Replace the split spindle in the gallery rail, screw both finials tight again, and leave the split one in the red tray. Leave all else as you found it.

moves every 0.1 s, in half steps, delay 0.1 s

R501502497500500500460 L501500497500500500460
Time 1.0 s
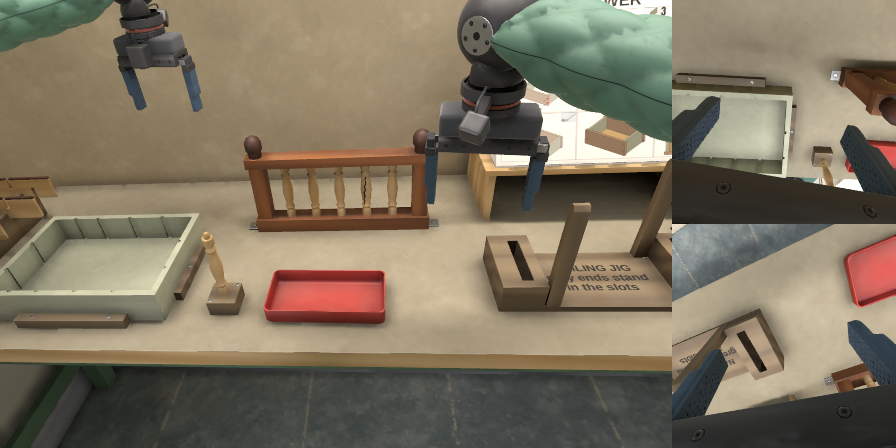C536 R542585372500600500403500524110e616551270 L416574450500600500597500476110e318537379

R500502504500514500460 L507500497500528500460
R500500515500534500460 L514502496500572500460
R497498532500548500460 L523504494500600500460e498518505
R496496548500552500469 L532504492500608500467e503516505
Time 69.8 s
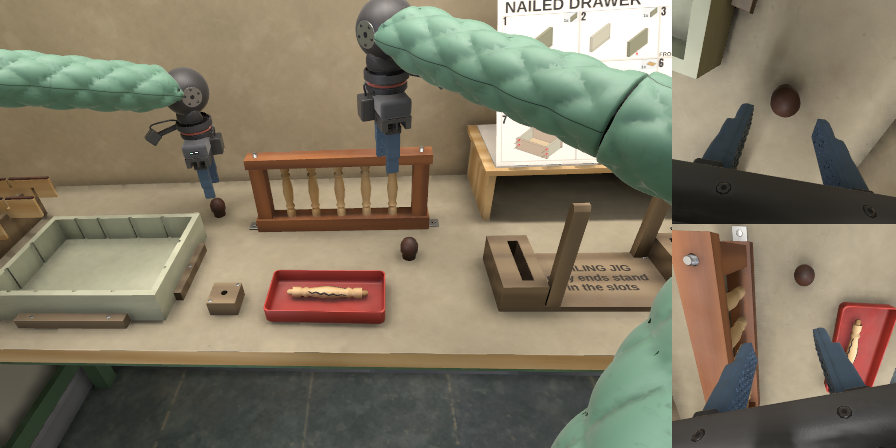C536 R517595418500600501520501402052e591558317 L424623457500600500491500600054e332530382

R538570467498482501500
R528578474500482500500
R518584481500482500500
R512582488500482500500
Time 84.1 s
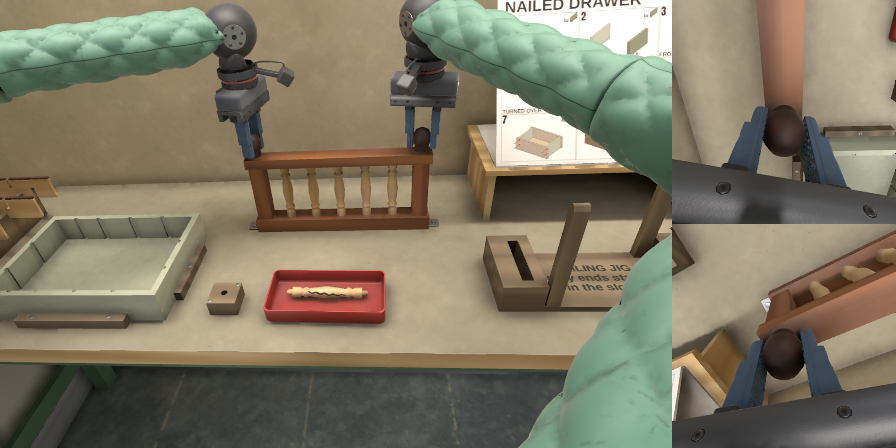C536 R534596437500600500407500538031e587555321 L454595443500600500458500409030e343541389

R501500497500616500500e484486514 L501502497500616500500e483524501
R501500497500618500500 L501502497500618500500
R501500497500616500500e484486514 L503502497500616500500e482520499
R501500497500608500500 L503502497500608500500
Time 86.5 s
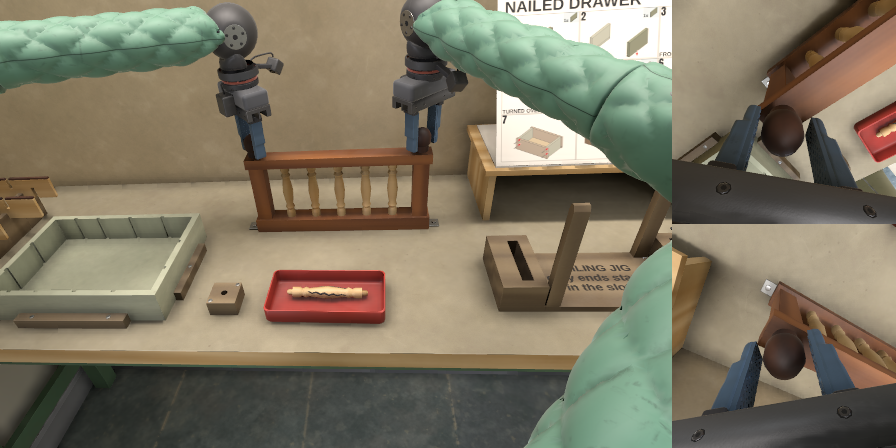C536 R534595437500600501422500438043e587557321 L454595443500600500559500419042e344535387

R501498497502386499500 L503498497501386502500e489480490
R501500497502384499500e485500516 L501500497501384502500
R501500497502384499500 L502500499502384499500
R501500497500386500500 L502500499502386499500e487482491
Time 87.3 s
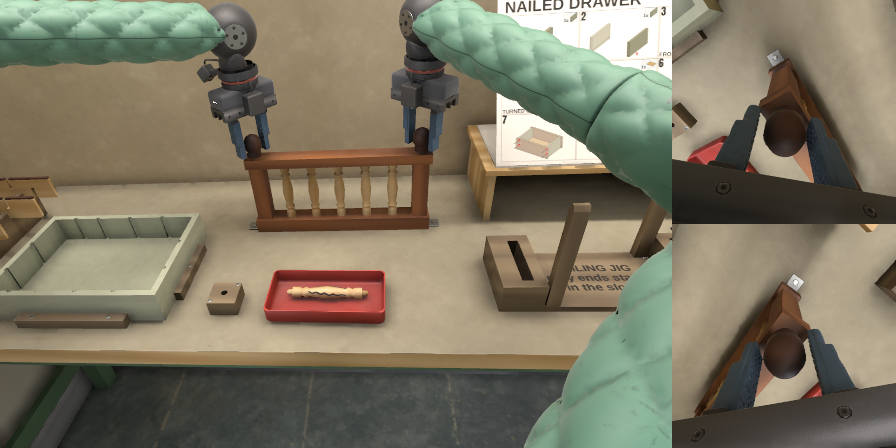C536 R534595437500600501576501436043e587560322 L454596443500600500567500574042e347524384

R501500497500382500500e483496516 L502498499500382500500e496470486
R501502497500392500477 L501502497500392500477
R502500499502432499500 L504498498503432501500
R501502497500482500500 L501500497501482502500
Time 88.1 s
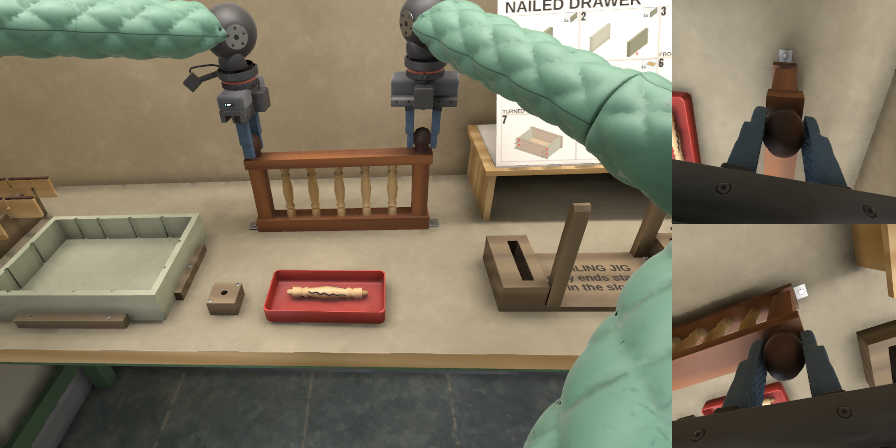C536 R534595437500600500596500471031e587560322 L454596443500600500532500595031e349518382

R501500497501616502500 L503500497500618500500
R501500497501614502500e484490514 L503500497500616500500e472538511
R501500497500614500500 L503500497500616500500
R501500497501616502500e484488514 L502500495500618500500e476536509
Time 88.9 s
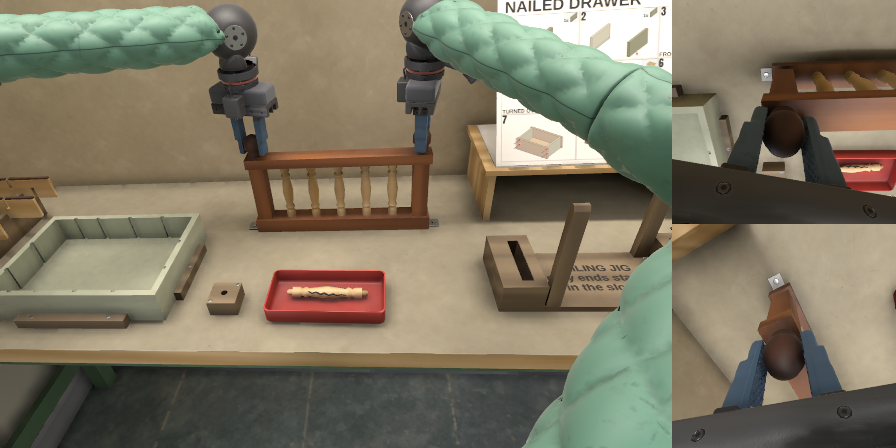C536 R534596437500600500461500408031e587558322 L454596443500600500591500458031e345531386

R502500499500614500500e483488516 L502500495498614501500e478536506
R502500499500616500500 L500500496498616501500e480530505
R502500499501616502500 L500500496498618501500
R502500499501616502500e484490514 L500500496498618501500e482530504
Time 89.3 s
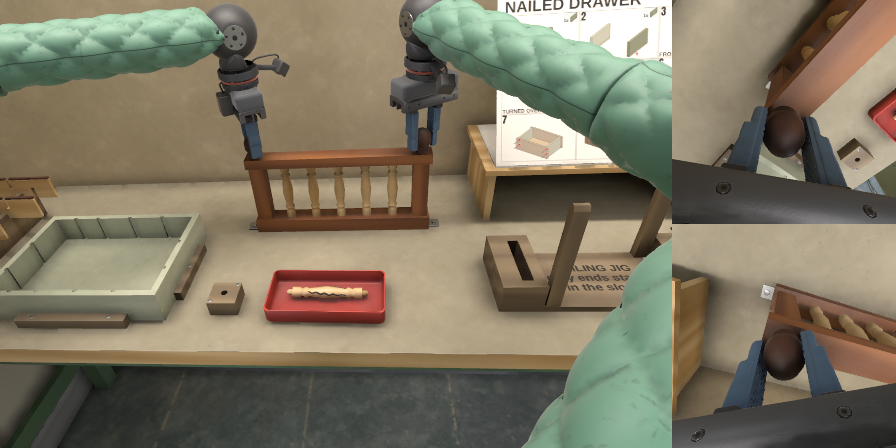C536 R534596437500600500406500466031e587556321 L454596443500600500531500405031e344536387

R502500499500618500500 L500500496498618501500
R502500499501616502500 L500500496500618500500e482526504
R502500499501616502500 L501500497498618501500
R504500498500616500500e484486514 L501500497499616503500e486524502
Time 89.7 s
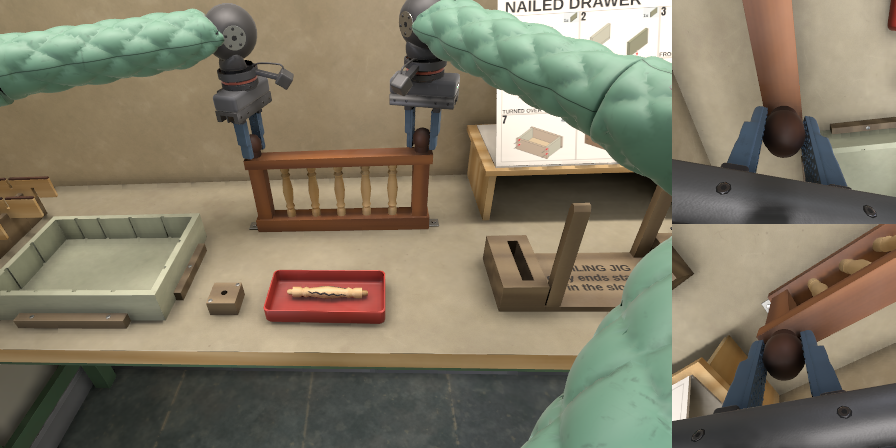C536 R534596437500600500412500547031e587555321 L454596443500600500450500414031e343541389

R504500498501618502500 L501500497500618500500
R502500499501614502500e484486514 L501500497500616500500e483522501
R502500499500616500500 L501500497501616502500
R504500498502616499500e484486514 L501500497500616500500e483520501
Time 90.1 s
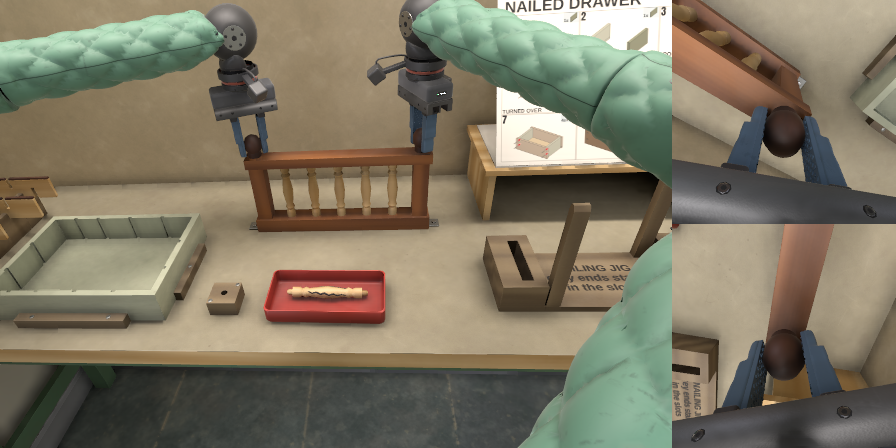C536 R534596437500600500476500597031e587553321 L454596443500600500402500480031e343545390

R504500498500618500500 L501500497500616500500
R504500498500610500500e484484512 L501500497500610500500e483520501
R504500498502570499500 L501500497500570500500
hold
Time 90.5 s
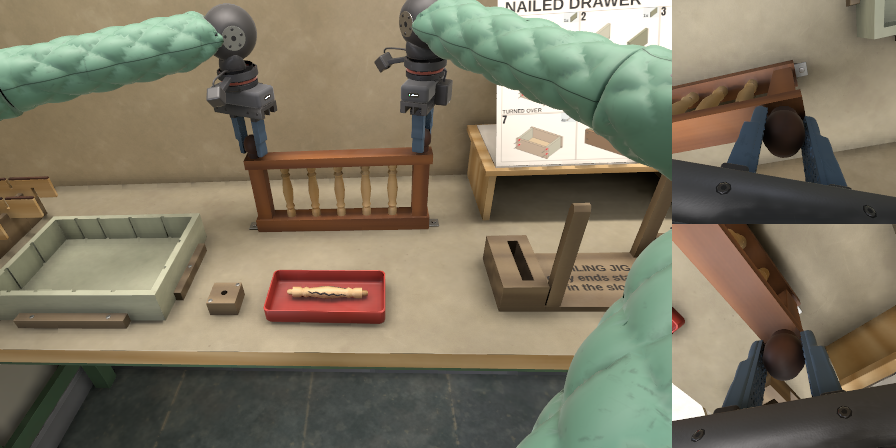C536 R534596437500600500552500586031e587552321 L454596443500600500417500555031e343548390

L501500497500504500500
R504500498500500500500
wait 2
R504500498502498499512 L501500497501498502512
R504500498502490499500 L501500497501490502500
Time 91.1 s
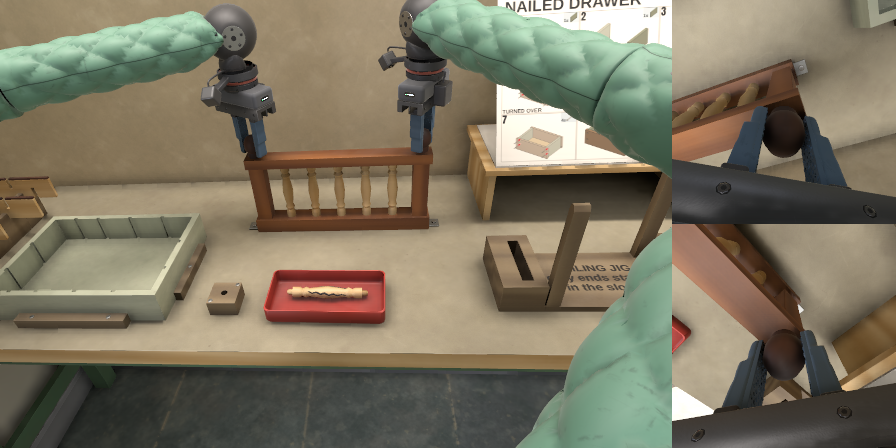C536 R534596437500600500556500583031e587551321 L454596443500600500419500559031e343548390

R503500497500452500500 L501500497500452500500
R501502497500410500500e484504518 L501500497500412500500e484492494
R501502497500388500500 L501500497501388502500
R501500497500386500500e483504516 L503498497501386502500e487488495
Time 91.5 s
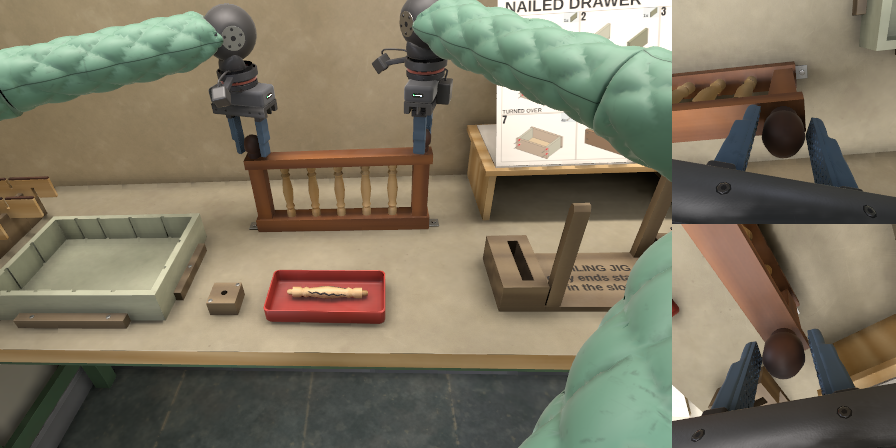C536 R534596437500600500526500597043e587552321 L454596443500600500405500530043e343547390

R501500497500386500500 L503500497500386500500
R501500497500382500500e484502518 L502500499500382500500e486486493
R501502497500384500500 L502502499500384500500
R502502499500386500500e485502516 L503498497500386500500e486488493
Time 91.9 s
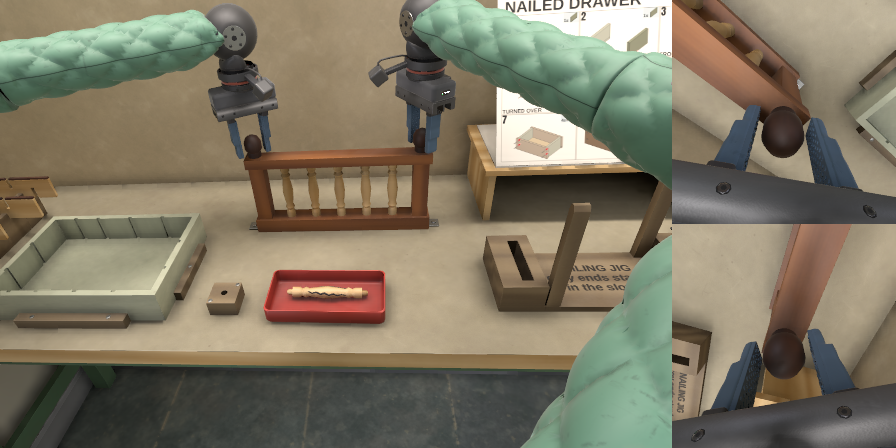C536 R534596437500600500446500584043e587554321 L454596443500600500414500449043e343544389

R504502498500384500500 L501500497501384502500
R501498497502382499500 L501500497501384502500e486486493
R501500497502384499500 L503500497500384500500
R501502497500386500500e483500516 L503498497502384499500e483484492
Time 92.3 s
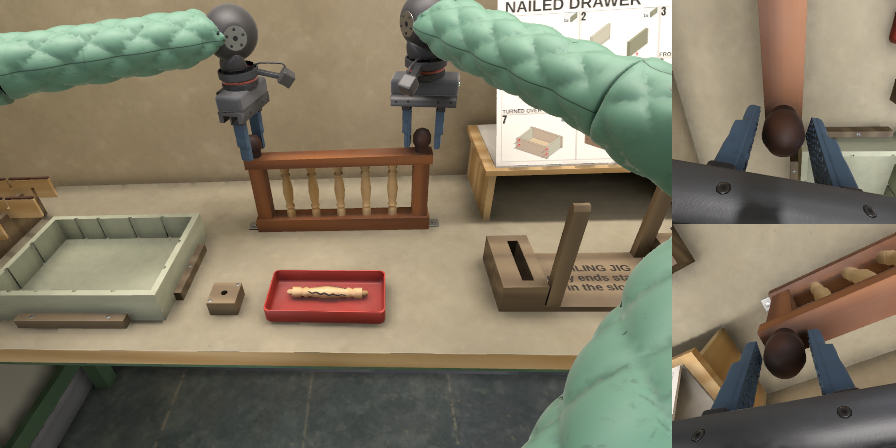C536 R534596437500600500401500516043e587556321 L454596443499600500480500402043e344540388

R501504497499386498500 L502500499500384500500
R501500497502384499500 L502498499500384500500e488484492
R502502499500386500500 L501500497500386500500e487480491
R504500498500384500500e485502516 L501498497501386502500
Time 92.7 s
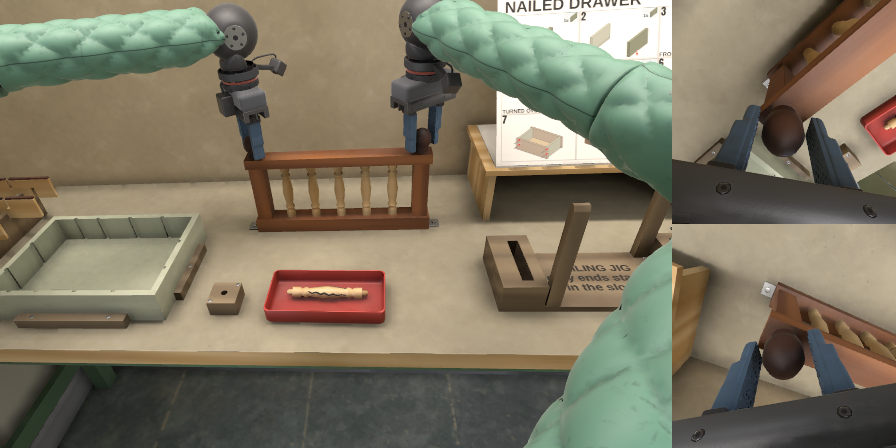C536 R534596437500600501422501438043e587557321 L454596443500600499559500420043e345536387

R501500497500384500500 L501500497500386500500
R503500497502384499500e485498516 L501500497500384500500e488484492
R501502497502386499500 L501502497500386500500
R501500497502384499500 L501500497501384502500e491478489
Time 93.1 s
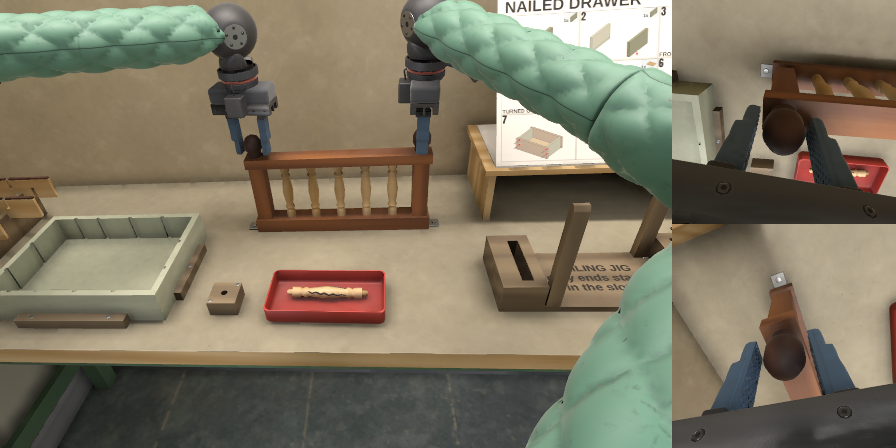C536 R534596437500600501493500400043e587559322 L454596443500600499599500489043e345530386

R501502497499386498500e483500516 L501498497501386502500
R501500497499386498500 L504498498502386499500
R501500497500386500500e483500516 L502500499502386499500e491478489
R502502499500386500500 L501502497500386500500
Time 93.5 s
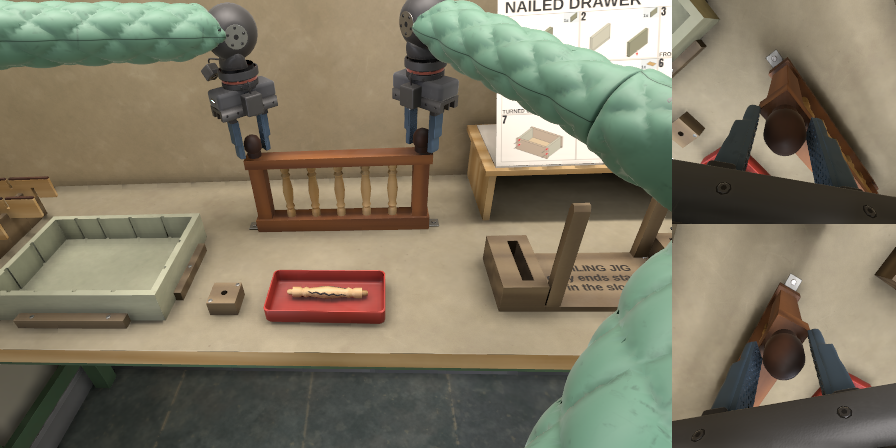C536 R534595437500600500570500429043e587560322 L454595443500600500574500567043e347524384

R504502498500386500500e485500516 L503498497500386500500e497472488
R503502497500392500477 L501500497500390500477
R503500497502430499500 L502498499501430502500
R501500497502484499500 L501500497501484502500
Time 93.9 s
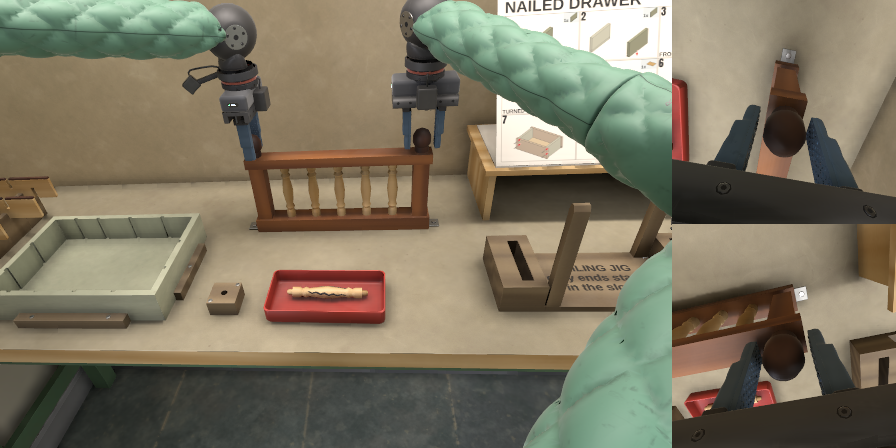C536 R534596437500600500600500502037e587561322 L454595443500600500501500600043e349517381

R502500499500544500500e484490514 L503500497500544500500e478518504
R502500499500590500500 L503500497500590500500
R502500499500612500500e484490514 L503500497500614500500e470540512
R502500499501616502500 L503500497500618500500
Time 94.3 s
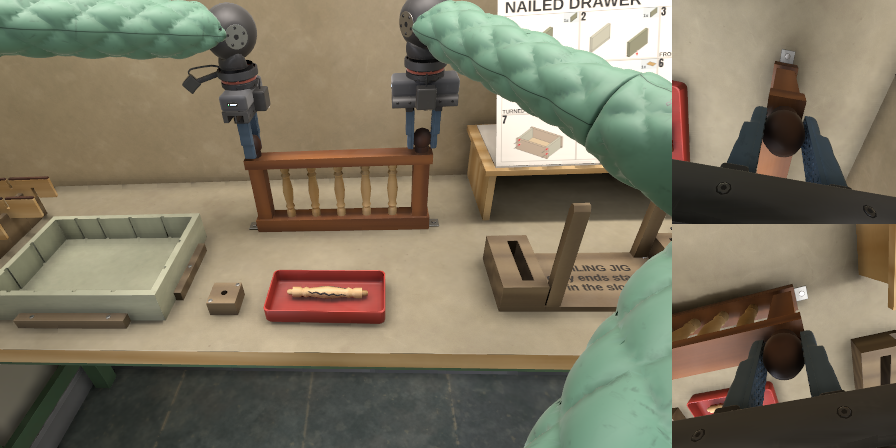C536 R534596437500600500598500482031e587560322 L454595443500600500521500598031e349519382

R503500497501616502500e486488513 L503500497499618498500e472540511
R504500498501616502500 L502500495499616498500
R502500499501620502500 L502500495500620500500e474538510
R502500499501616502500 L502500495498616501500
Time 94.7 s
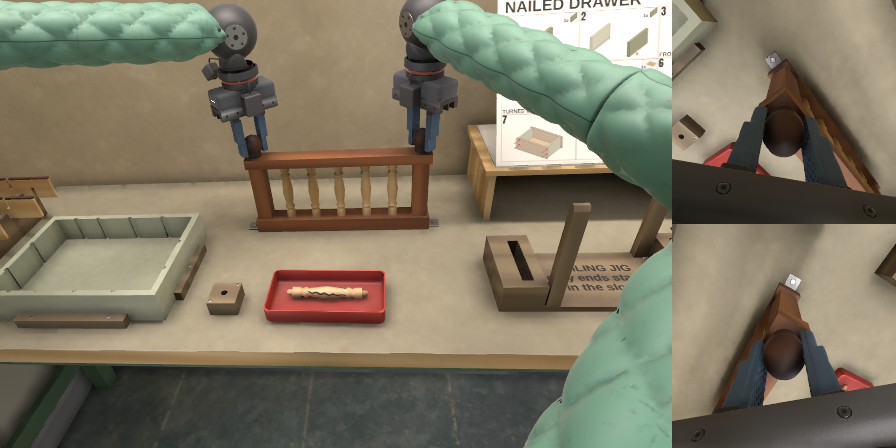C536 R534596437500600500552500415031e587559322 L454596443500600500587500549031e347526384

R502500499501618502500e484488514 L502500495498618501500e477536508
R504500498501616502500 L502500495498616501500
R504500498503616501500 L502500495498616501500e478532506
R502500499503618501500e486492513 L502500495498618501500
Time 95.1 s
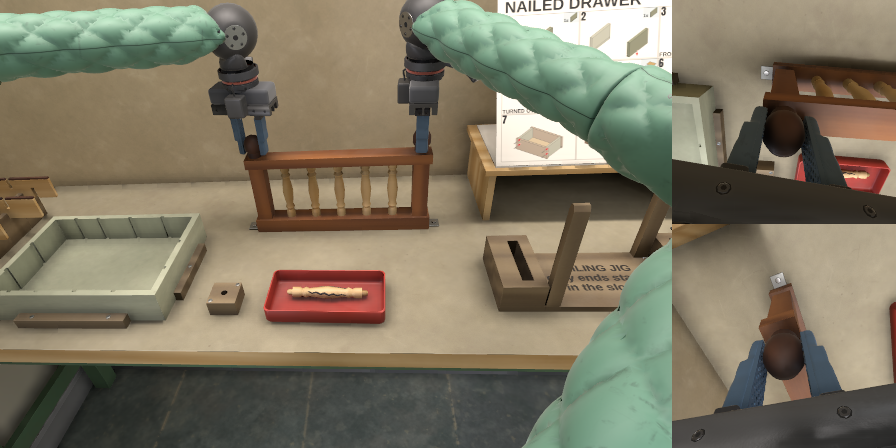C536 R534596437500600500472500404031e587558322 L454596443500600500595500469031e345532386

R502500499503616501500 L500500496498616501500
R502500499501616502500e483488515 L500500496498616501500e478534506
R502500499500618500500 L500500496498618501500
R502500499500618500500e484488514 L500500496498618501500e482528504
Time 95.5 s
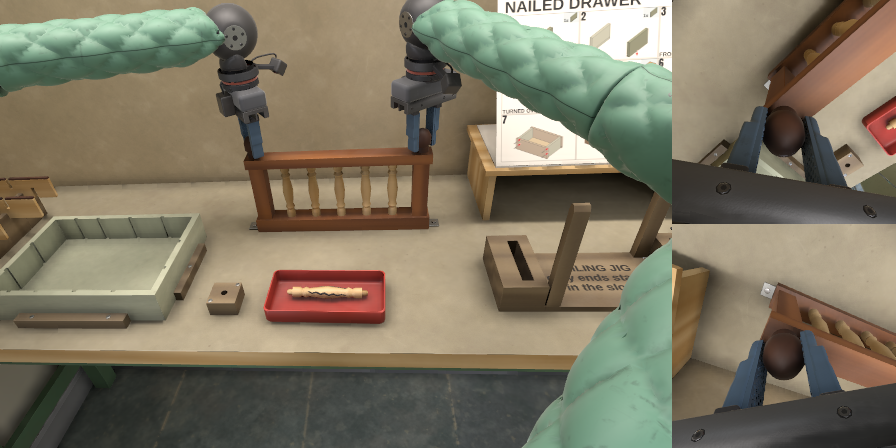C536 R534596437500600500410500456031e587557322 L454596443500600501540500408031e344537388

R504500498502618499500 L500500496499618503500
R504500498500616500500e484486514 L500500496499616503500e484526503
R504500498500616500500 L500500496499616503500
R502500499502616499500e484486514 L501500497498616501500e483524501
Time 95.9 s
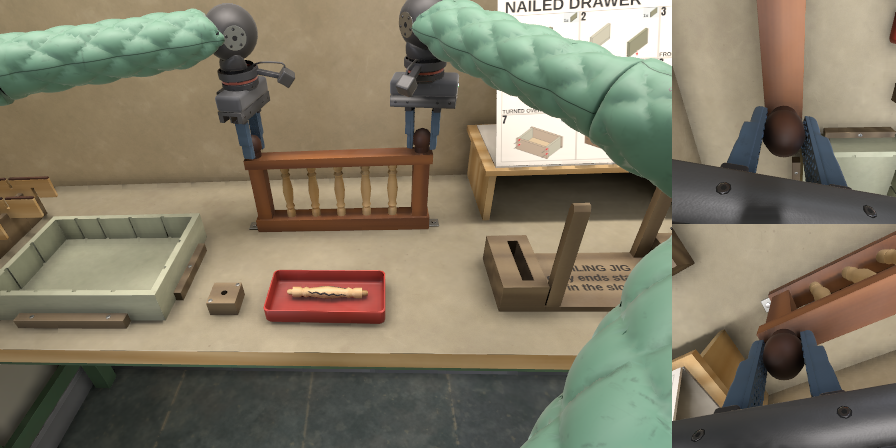C536 R534596437500600500407500538031e587555321 L454596443500600500459500409031e343541389

R502502499500618500500 L499500498498618501500
R502502499501616502500e484486514 L501500497499618503500e482520499
R502502499500616500500 L501500497499616503500
R504502498500618500500 L501500497499616503500e485520500
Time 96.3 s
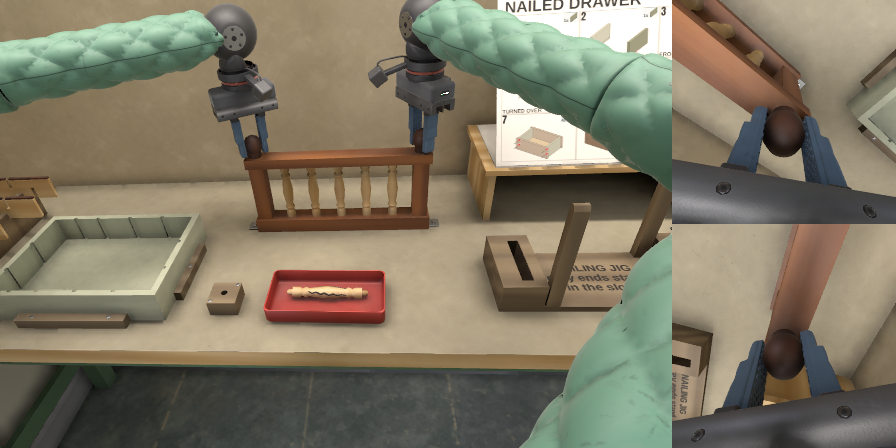C536 R534596437500600500466500594031e587554321 L454596443500600500405500470031e343545390

R502502499502616499500 L501500497501616502500
R502502499500610500500e484484512 L501500497501610502500e483522501
R502502499500568500500 L501500497501568502500
hold
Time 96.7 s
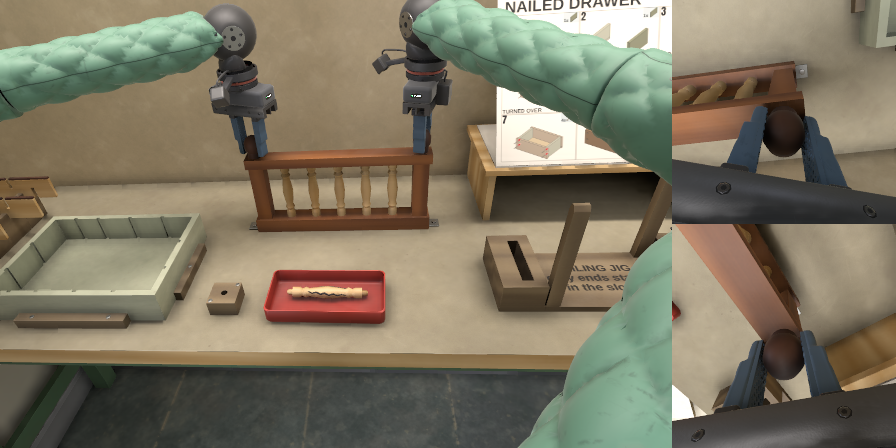C536 R534596437500600500538500592031e587552321 L454596443500600500409500542031e343549390

L501500497501504502500
R504500498502500499500
hold
hold
R502500499502498499512 L501500497501498502512
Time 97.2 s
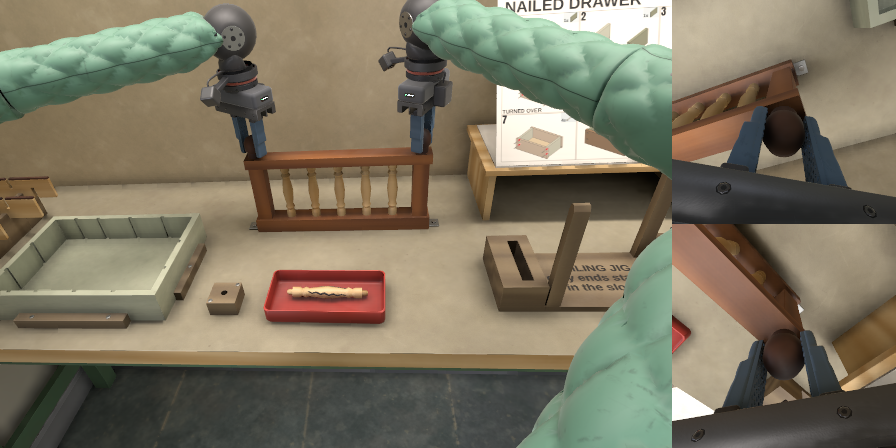C536 R534596437500600500556500583031e587551321 L454596443500600500420500559031e343549390

R502500499502490499500 L501500497501490502500
R502500499502450499500 L501500497501452502500e485496496
R501502497500410500500 L502500499500410500500
R501502497500390500500e485506516 L502500499500390500500e484488494
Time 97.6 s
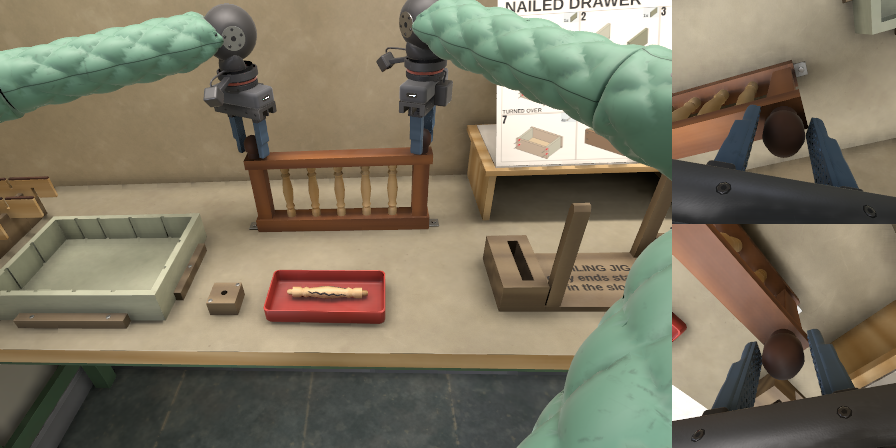C536 R534596437500600500544500590043e587552321 L454596443500600500412500547043e343548390

R503502497500386500500 L502502499500386500500
R503500497500382500500e485504516 L503500497501384502500e486486493
R501500497500384500500 L503500497501384502500
R501500497502384499500e483502516 L503498497500382500500e484486494
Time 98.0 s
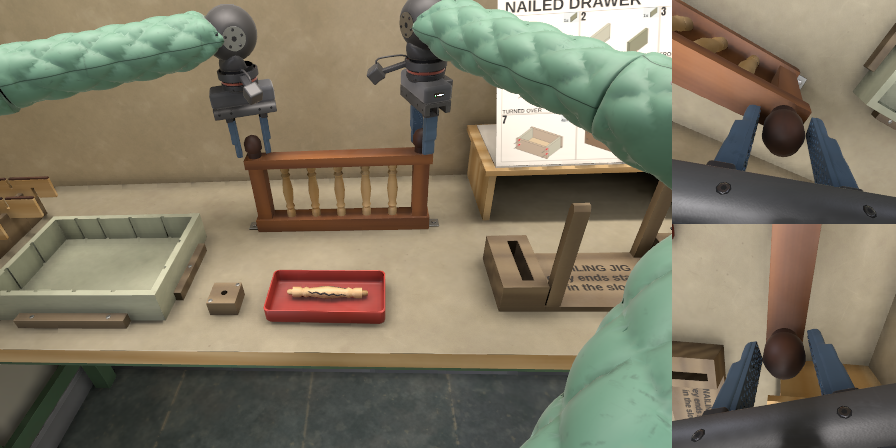C536 R534596437500600500465500594043e587554321 L454596443500600500405500469043e343545390

R501502497500386500500 L501502497500384500500
R502500499500384500500e483502516 L501498497500384500500e487486495
R502502499500384500500 L502500499501386502500
R501500497502384499500e485502516 L502500499503386501500e486486493
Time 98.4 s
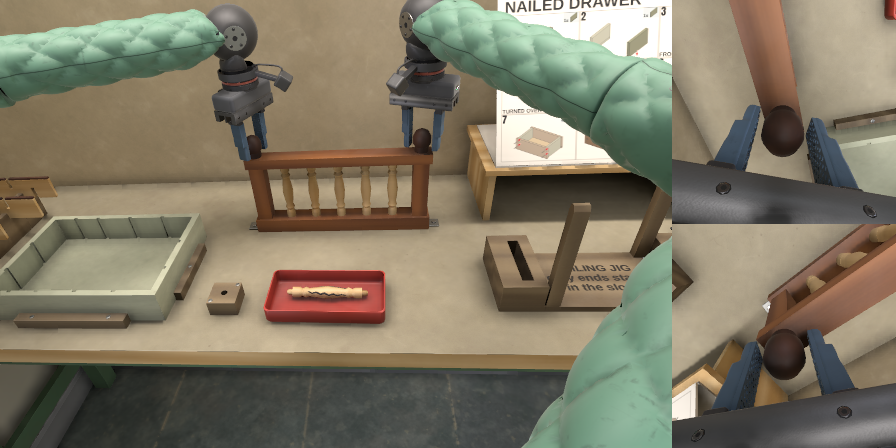C536 R534596437500600500407500536043e587556321 L454596443499600500461500408043e344541389

R503502497500382500500 L503502497500382500500
R503500497500386500500e483500516 L501498497500384500500e483486492
R501502497500384500500 L501500497500384500500
R501500497502386499500e485500516 L501500497502386499500e488480492
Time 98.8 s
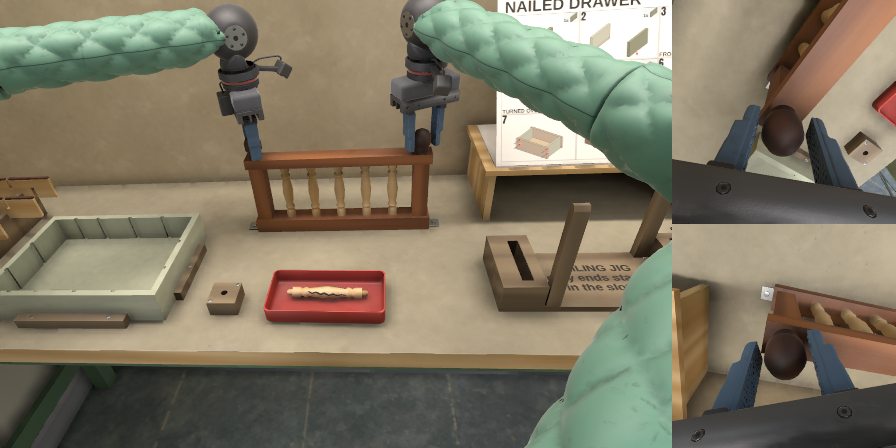C536 R534596437500600500411500455043e587557321 L454596443499600500542500409043e344537388

R501502497502384499500 L501500497502384499500
R501500497502382499500e483500516 L502498499500384500500e490480492
R501502497499384498500 L501502497500384500500
R502500499499386498500e482500519 L502498499500386500500e490480492
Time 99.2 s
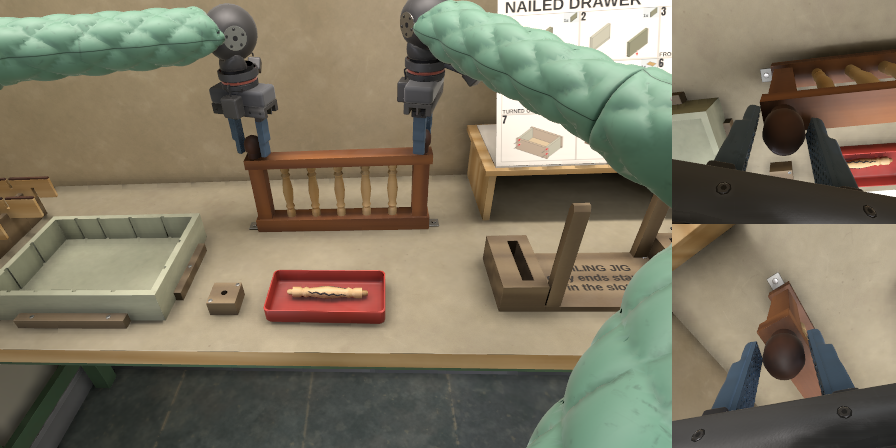C536 R534596437500600501474501403043e587559321 L454596443500600500595500470043e345532386

R502500499500384500500 L501502497500384500500
R501500497500386500500e487500515 L503498497500386500500e493478490
R503504497500386500500 L503500497501386502500
R501500497502384499500e485498516 L504498498501384502500e494474487
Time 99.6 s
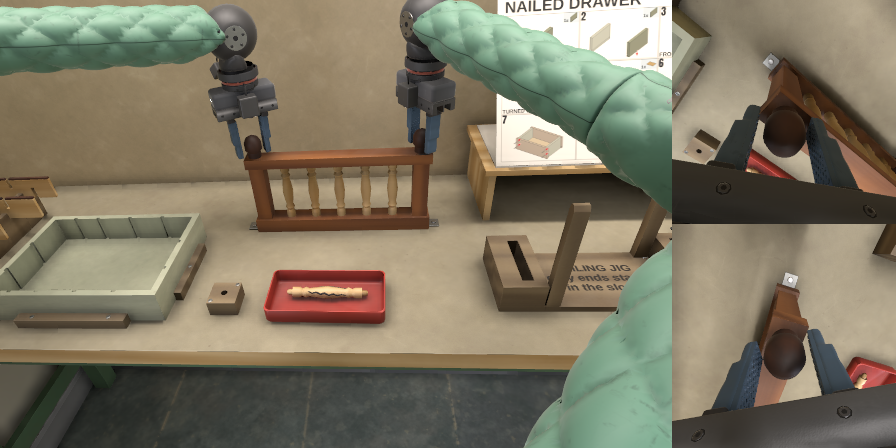C536 R534596437500600500553500415043e587560322 L454596443500600499587500550043e346527385

R502502499502392499477 L502500499502392499477
R501500497500432500500 L501500497502432499500
R501502497500484500500 L499500498500484500500
R501500497500542500500e486490513 L501500497500542500500e481514502
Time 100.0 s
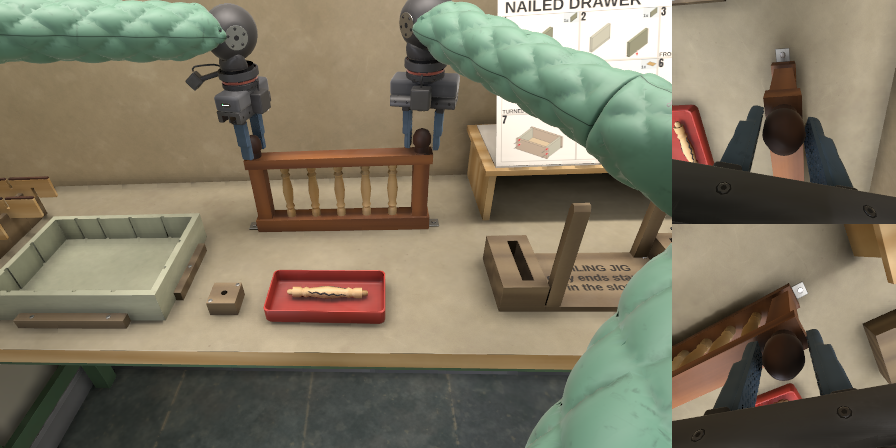C536 R534596437500600500595500470033e587561322 L454596443500600500534500594031e348521383

R503500497501588502500 L501500497500590500500
R501500497501612502500e486490513 L501500497498612501500e474538510
R501500497500616500500 L501500497500616500500
R501500497501618502500e484490514 L501500497500618500500e478534510
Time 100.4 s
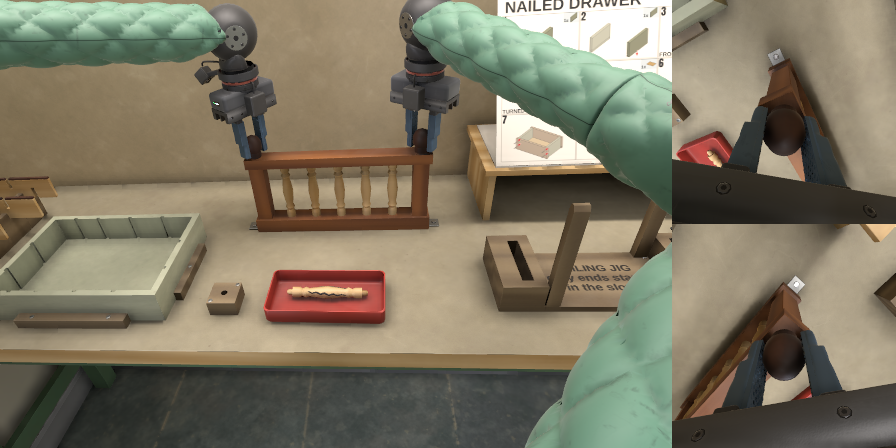C536 R534596437500600500569500428031e587560322 L454596443500600500575500566030e347525384

R502500499501616502500 L502500499498616501500
R504500498501616502500e484490514 L502500499498616501500e479534507
R502500499501618502500 L502500499498618501500
R502500499501616502500e486488513 L502500499500616500500e481532507
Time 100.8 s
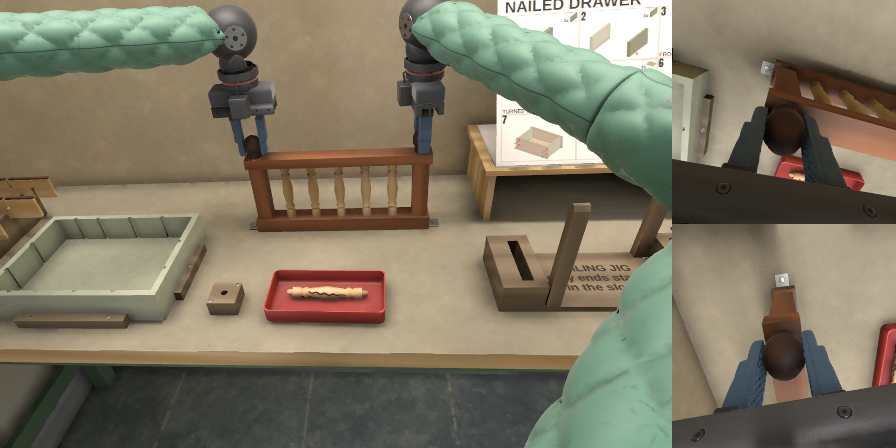C536 R534596437500600500492500400031e587559322 L454596443500600500599500488030e345531386

R502500499501614502500 L502500499500614500500
R502500499503618501500e486488513 L502500499500618500500e483530506
R502500499503618501500 L504500498500616500500
R502500499503614501500e486488513 L504500498500614500500e482526504
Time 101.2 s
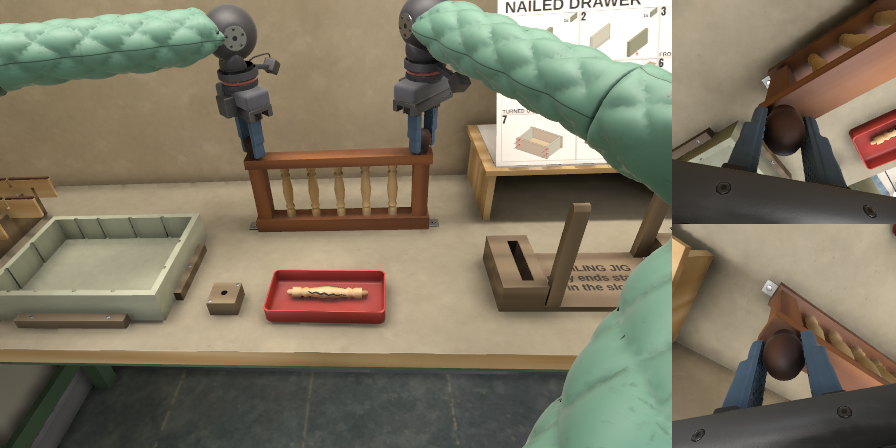C536 R534596437500600500420500440031e587557322 L454596443500600500557500418030e344536387

R502500499503614501500 L504500498500616500500
R502500499503614501500e486488513 L504500498500616500500e482526504
R502500499503616501500 L503500497500614500500
R502500499503618501500e484486514 L503500497500616500500e484524503
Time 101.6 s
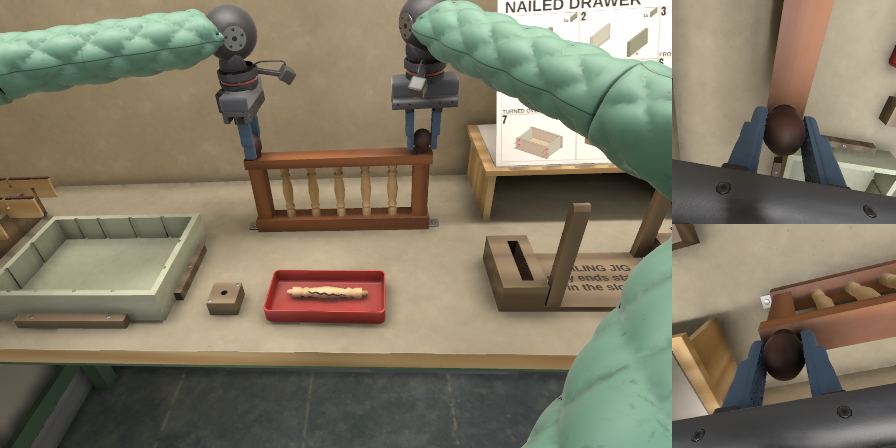C536 R534596437500600500401500517031e587556322 L454596443500600500479500402030e344541389

R502500499502616499500 L503502497500616500500
R502500499502614499500e484486514 L503502497500614500500e483522501
R502500499502614499500 L503502497500614500500
R504500498502596499500 L503500497500596500500
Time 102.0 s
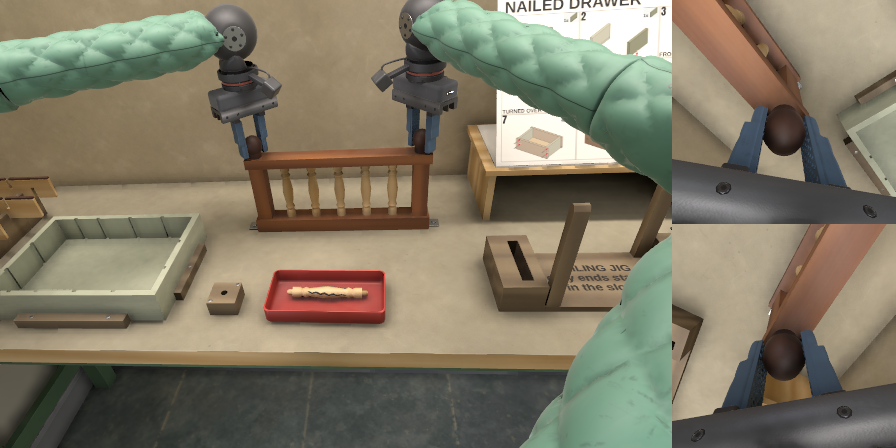C536 R534596437500600500447500585031e587554321 L454596443500600500413500450030e343544390

R504500498502576499500e484488514 L503500497500576500500e485516500
R504500498502568499500 L503500497500568500500
R504500498502562499500 L503500497500562500500
R502500499502538499500 L503500497500538500500
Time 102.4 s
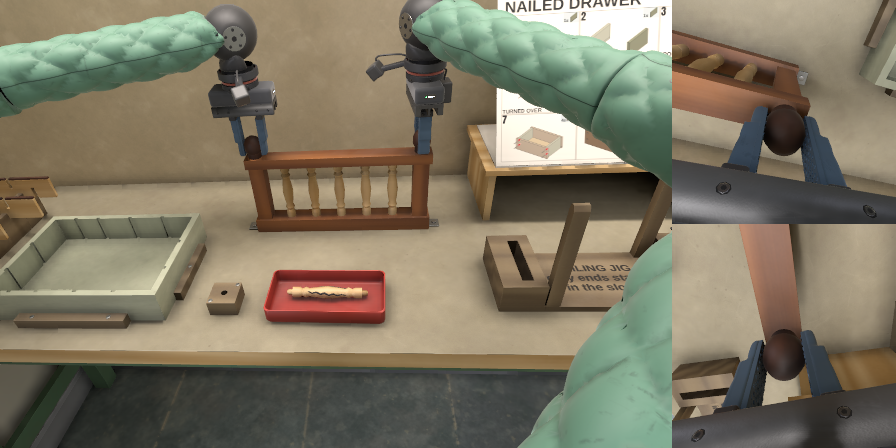C536 R534596437500600500506500600031e587553321 L454596443500600500400500509030e343547390

L501500497500516500500
hold
hold
R502500499501502502525 L503500497500502500525
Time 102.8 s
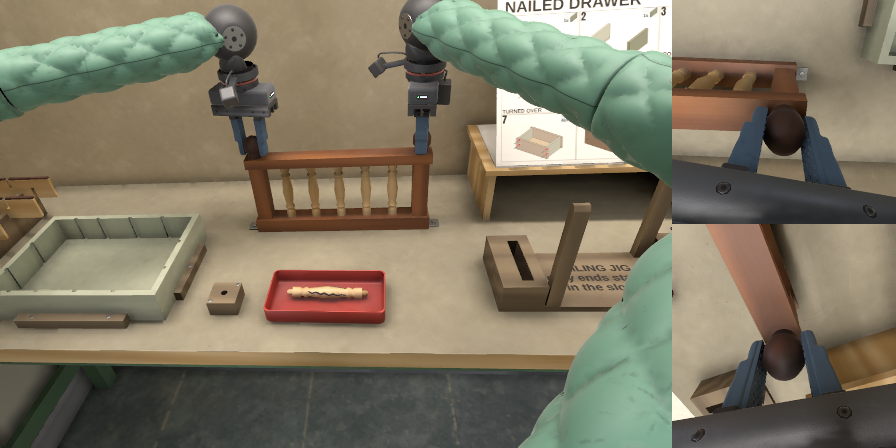C536 R534596437500600500521500598031e587553321 L454596443500600500403500525030e343548390

hold
hold
hold
hold
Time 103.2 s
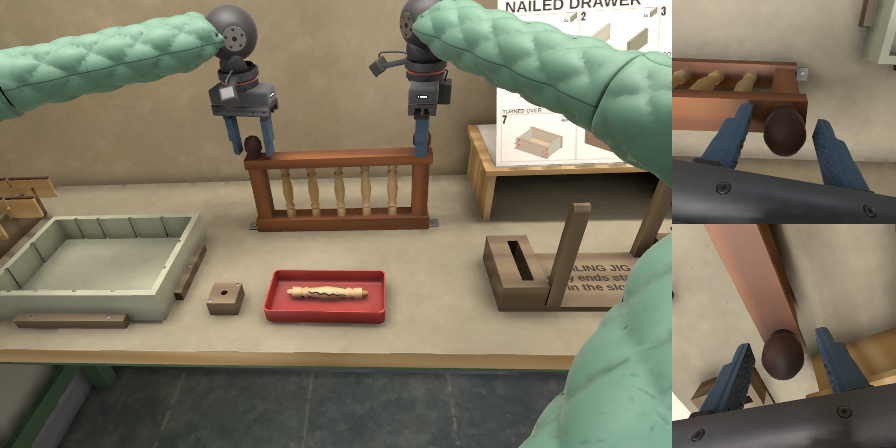C536 R534596437500600500522500597056e587553321 L454596443500600500403500526055e343548390

hold
R503480497 L501480497e487490495
R503444497e478464514 L501442497e490474492
R500416491e475452514 L501416493e491466491
R500414485e478456510 L502416486e489470490
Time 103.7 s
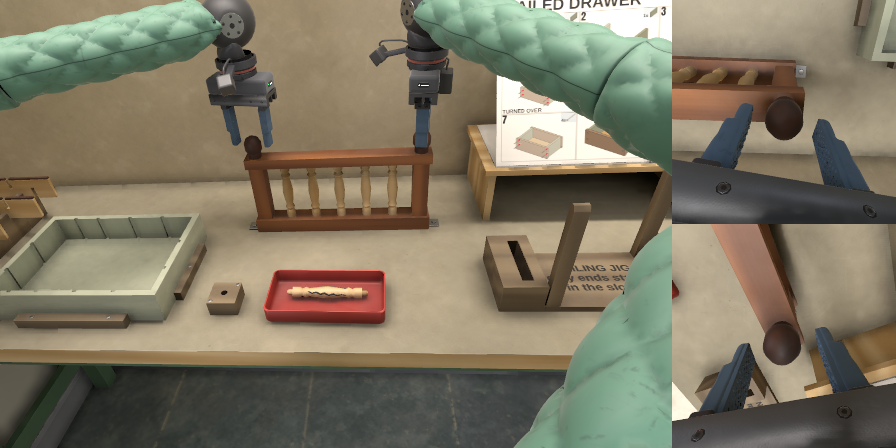C536 R534589437500600500522500597056e586551321 L454589443500600500403500526055e343545390

R500432476e485466505 L501432478e484476490
R501450469 L501448469
R501462460 L499462461
R500470452 L498468453
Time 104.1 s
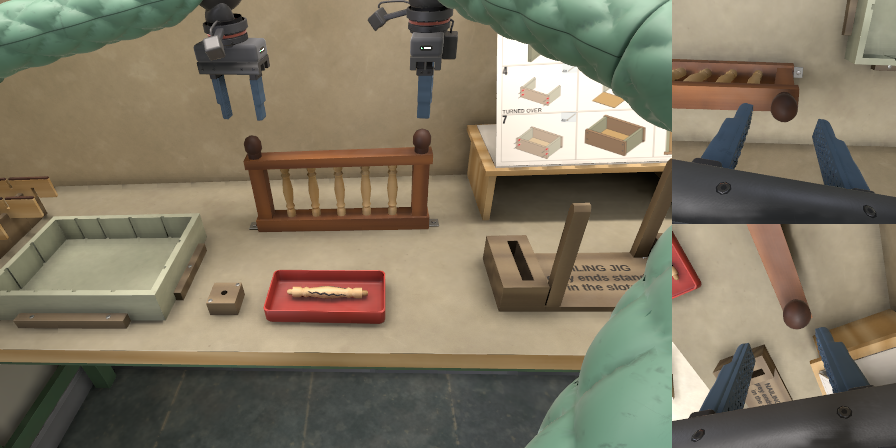C536 R534575432500600500522500597056e587544318 L454575438500600500404500526055e343538388

R497476451 L499474450
R498480453 L498480453e466490489
R498486461 L499486463
R500490471 L500488471
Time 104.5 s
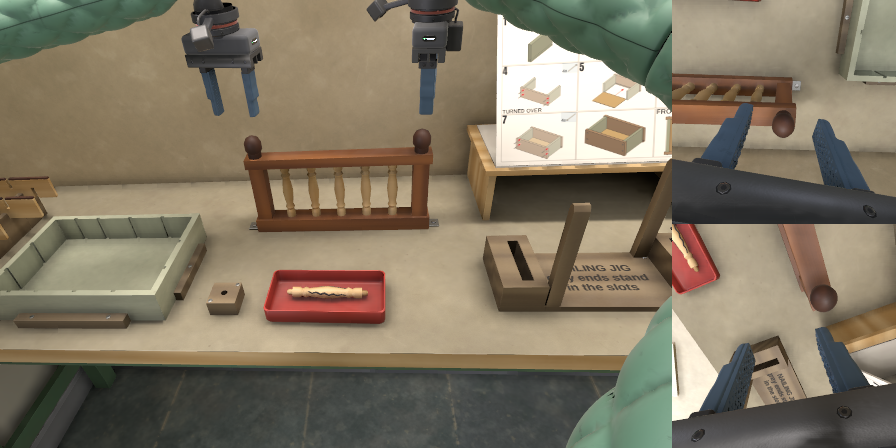C536 R533570423500600500522500597056e591542312 L453570429500600500404500526055e340535386

R501496482 L502496479
hold
L501500497
R501500497
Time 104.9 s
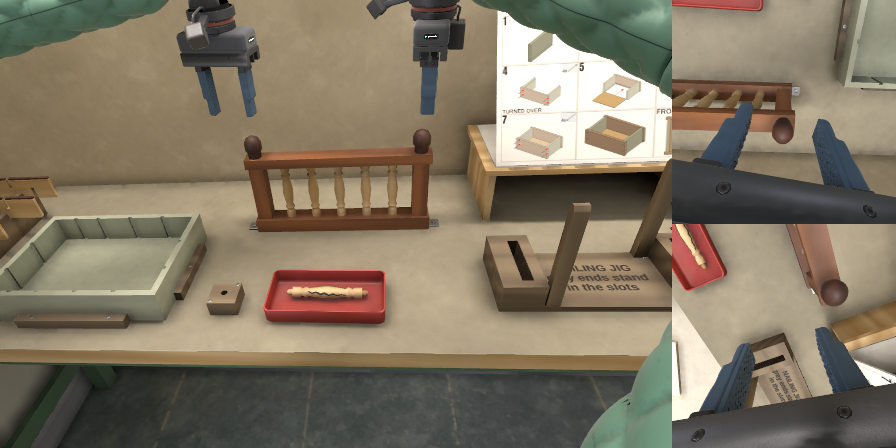C536 R533569420500600500522500597056e593542310 L453569425500600500404500526055e339534385

hold
hold
hold
R502502495 L503500497
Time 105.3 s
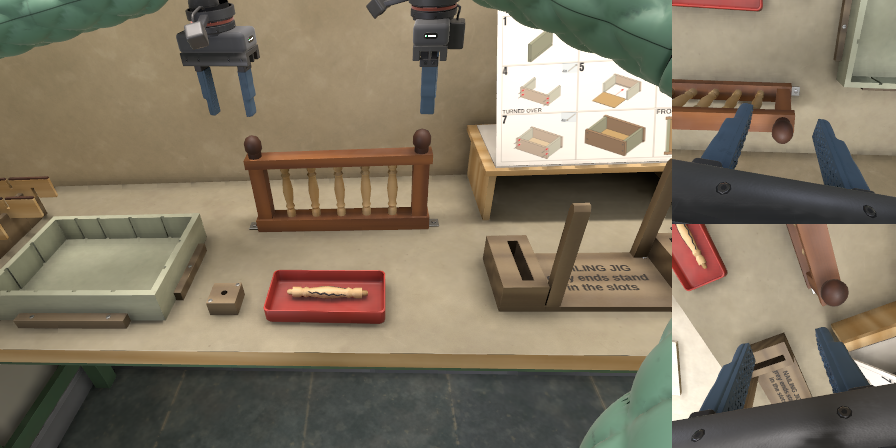C536 R533569420500600500522500597056e593542310 L453569425500600500404500526055e339534385

hold
hold
hold
hold
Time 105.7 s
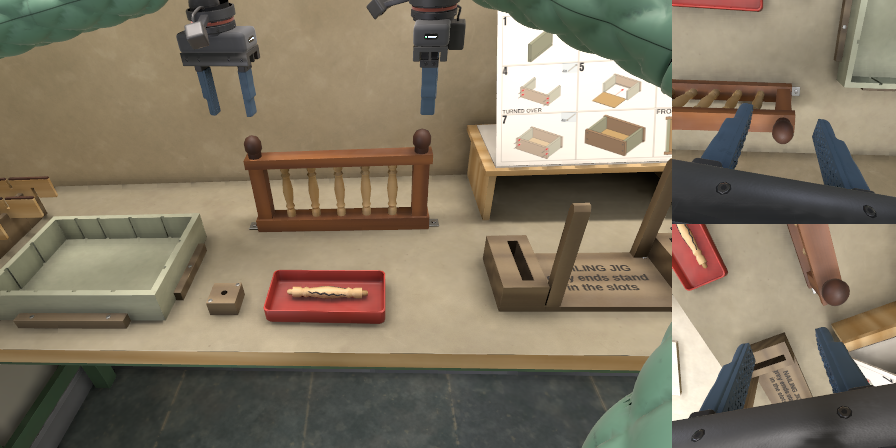C536 R533569419500600500522500597056e593542309 L453569425500600500404500526055e339534385

hold
hold
hold
hold
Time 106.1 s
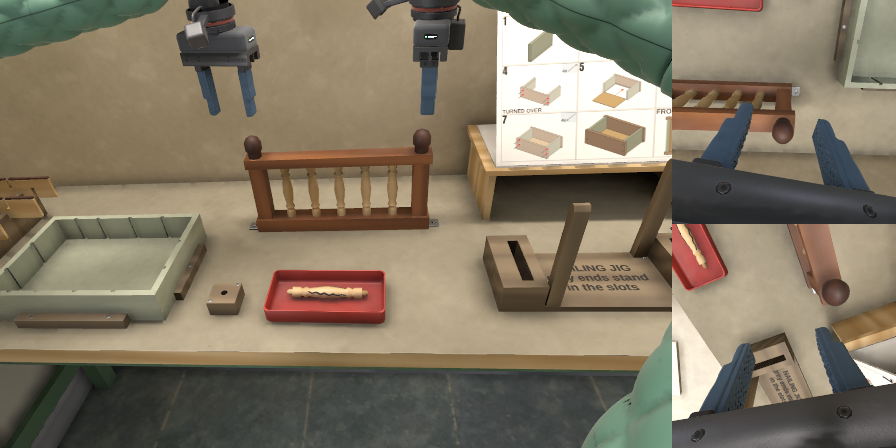C536 R533569419500600500522500597056e593542309 L453569425500600500404500526055e339534385

hold
